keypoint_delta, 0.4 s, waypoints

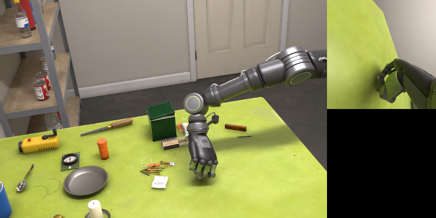R 48 751 888, -33 93 -14, 42 1 -91, 0, tips 18 40 97, 23 56 96, 7 50 64, -12 47 57, -26 45 53. Camera 764, -4 50 87, 100 9 0

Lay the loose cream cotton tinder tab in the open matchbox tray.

R500467500501500501501500501t500504498i500497498m500500501r500500501l500500501
